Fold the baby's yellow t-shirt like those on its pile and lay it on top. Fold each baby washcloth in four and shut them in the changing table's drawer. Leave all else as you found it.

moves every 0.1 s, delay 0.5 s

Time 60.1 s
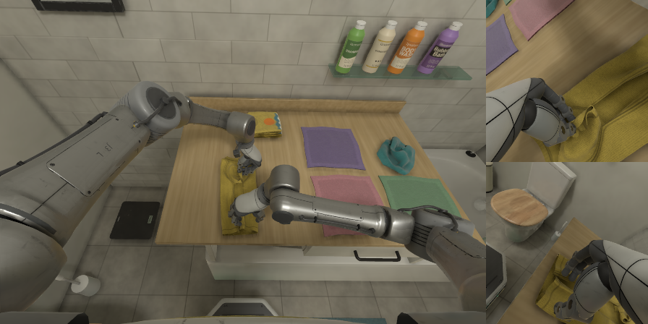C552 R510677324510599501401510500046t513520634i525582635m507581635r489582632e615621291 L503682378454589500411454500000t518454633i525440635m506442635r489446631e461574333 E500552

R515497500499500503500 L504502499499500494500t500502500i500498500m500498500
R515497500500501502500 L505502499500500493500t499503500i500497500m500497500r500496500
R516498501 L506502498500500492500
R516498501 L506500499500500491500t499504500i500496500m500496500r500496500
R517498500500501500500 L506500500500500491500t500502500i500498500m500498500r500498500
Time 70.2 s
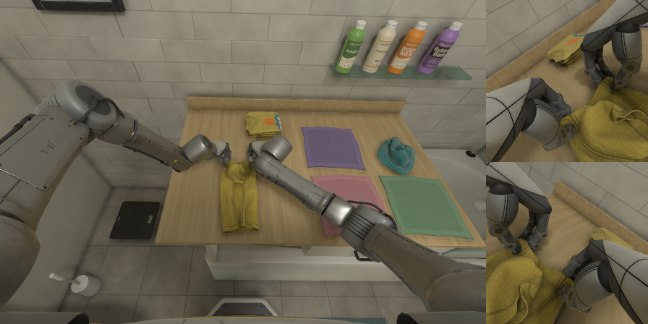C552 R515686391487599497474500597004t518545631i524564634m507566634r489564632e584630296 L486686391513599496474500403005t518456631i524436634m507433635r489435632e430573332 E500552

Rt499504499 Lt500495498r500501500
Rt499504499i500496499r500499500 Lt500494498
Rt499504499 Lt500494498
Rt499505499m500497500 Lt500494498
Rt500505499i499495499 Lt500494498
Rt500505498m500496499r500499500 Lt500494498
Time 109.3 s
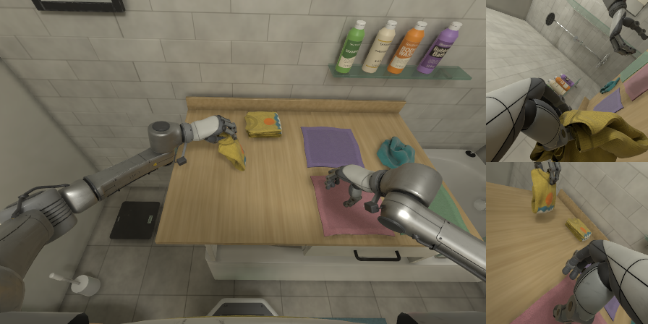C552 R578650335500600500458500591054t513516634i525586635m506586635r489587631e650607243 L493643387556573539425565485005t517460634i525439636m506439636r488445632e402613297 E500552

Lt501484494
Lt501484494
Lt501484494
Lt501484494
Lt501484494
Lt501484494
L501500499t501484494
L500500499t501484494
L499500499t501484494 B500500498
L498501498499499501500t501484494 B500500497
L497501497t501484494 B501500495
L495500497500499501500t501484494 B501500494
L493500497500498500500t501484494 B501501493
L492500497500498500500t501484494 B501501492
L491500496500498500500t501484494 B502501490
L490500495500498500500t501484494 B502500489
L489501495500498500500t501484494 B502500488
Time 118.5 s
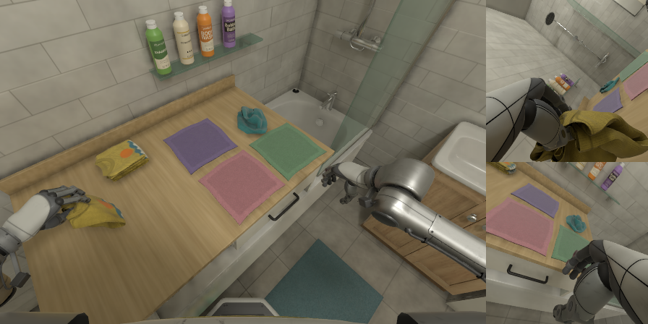C552 R575650339500600500458500591054t513516634i525586635m506586635r489587631e645609251 L390639323515574566455564438005t517460633i525439636m506439636r488445632e375602195 E500552

R502525501e497526499 Lt501484494e498508491
R501524502e498526499 Lt501484494e499508491
R501523502e498525500 Lt501484494e499508491
R501521501e498524500 Lt501484494e500508490
R502519501e499522499 Lt501484494e501508491
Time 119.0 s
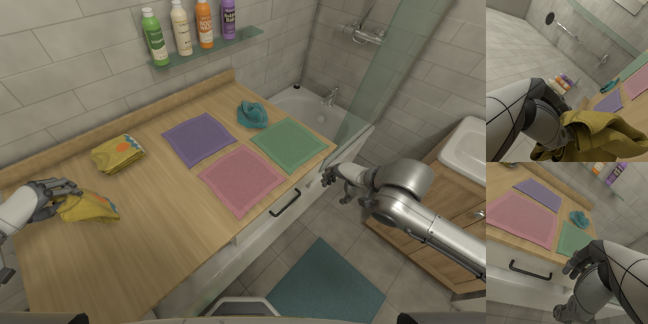C552 R574650339500600500458500591054t513516634i525586635m506586635r489587631e644609251 L390629323515574566455564438005t517460633i525439636m506439636r488445632e371595194 E500552

R501516501e498518499 L501502502t501484494e502508491
R501514501e498515500 Lt501484494e503507491
R501511501e498512500 Lt501484494
R501508501e498509499 Lt501484494
Re498506499 Lt501484494
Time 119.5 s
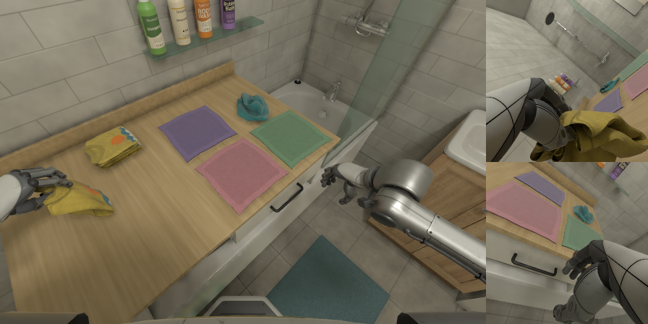C552 R574650339500600500458500591054t513516634i525586635m506586635r489587631e644609251 L390618323515574566455564438005t517460633i525439636m506439636r488445632e367586193 E500552

Lt501484494
Lt501484494
Lt501484494
Lt501484494
Lt501484494
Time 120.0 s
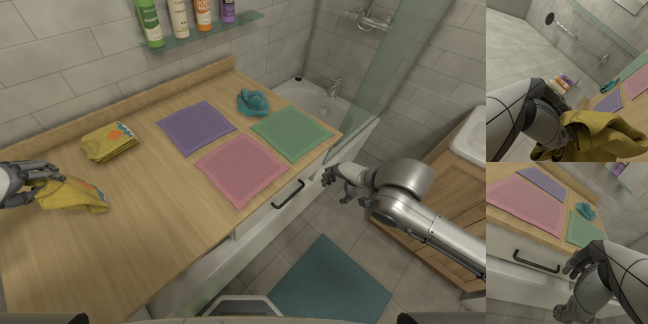C552 R574649339500600500458500591054t513516634i525586635m506586635r489587631e644609251 L390612323515574566455564438005t517460633i525439636m506439636r488445632e366582193 E500552

Lt501484494
Lt501484494
Lt501484494 E502499
Lt501484494 E516495
Lt501484494 E545487
Lt501484494 E579478
L502501501t501484494 E605470
Lt501484494 E613468
Lt501484494 E600472
Lt501484494 E569480
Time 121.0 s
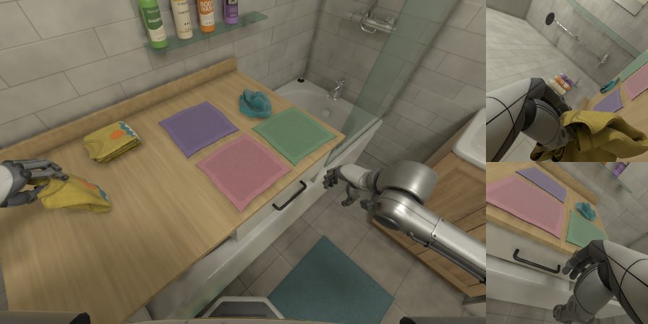C551 R577650337500600500460500592054t513516634i525586635m506586635r489587631e645609247 L393613326517574565453564439005t517460633i525439636m506439636r488445632e365582197 E502552

Lt501484494
Lt501484494
Lt501484494
Lt501484494
Lt501484494
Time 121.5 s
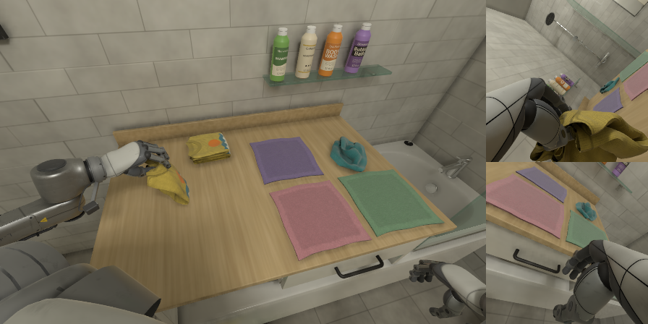C543 R618652286500600500509500600054t513516634i525586635m506586635r489587631e634611176 L451615365546574549430564469005t517460633i525439636m506439636r488445632e364585265 E530543

Lt501484494
L503501501t501484494
L505501504t501484494
L507501508t501484494
L510501514500501499500t501484494
L513501518t501484494
L516502523501502499500t501484494
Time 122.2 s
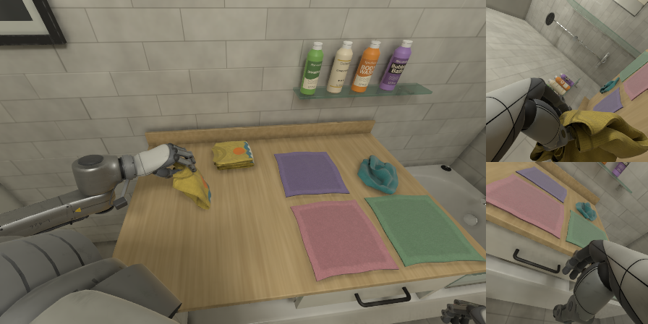C542 R622653276500600500518500598054t513516634i525586635m506586635r489587631e629612164 L462615369550574545428564475005t517460633i525439636m506439636r488445632e368585277 E535542

L518502526501502499500t501484494
L520501530500502498500t501484494
L521501533500502498500t501484494
L522501537501502498500t501484494
L523501539501502498500t501484494
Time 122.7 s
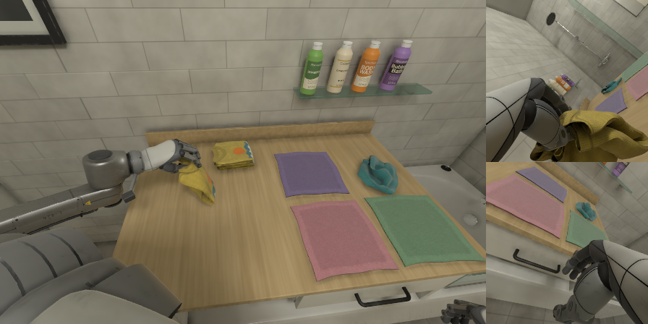C542 R622653276500600500518500598054t513516634i525586635m506586635r489587631e629612164 L466616375552573545428565476005t517460633i525439636m506439636r488445632e369587283 E535542

L524502541500502497500t501484495
L523502542501503497500t501484495
L523502544501503498500t501484494
L522503544501502498500t501484494
L521504543501502498500t501484494
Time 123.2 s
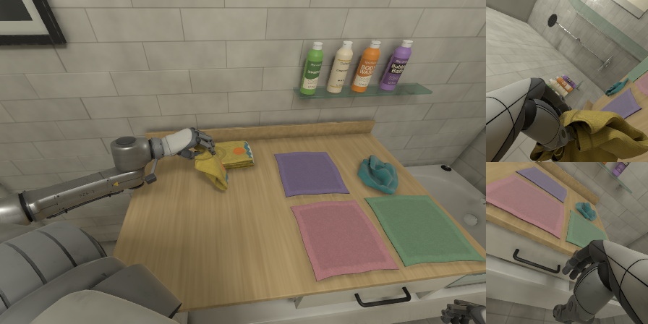C542 R622653276500600500518500598054t513516634i525586635m506586635r489587631e629612164 L476616391556571543430568480005t517460633i525439636m506439636r488445632e376591300 E535542

L519506542501502497500t501484494
L518508540500502497500t501484494
L517509538500501498500t501484494
L515509535501501498500t501484494
L513508532501501498500t501484494
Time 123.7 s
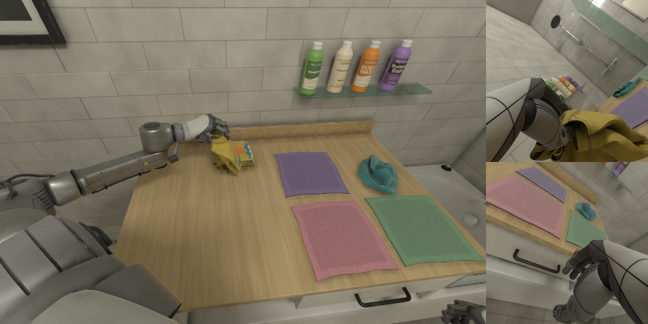C542 R622653276500600500518500598054t513516634i525586635m506586635r489587631e629612163 L487616413562567541432572484005t517460634i525439636m506439636r488445632e389596321 E535542

L512508527t501484494
L510506524500501499500t501484495
L507505519t501484495
L506505514t501484494
L504503508501500500500t501484494
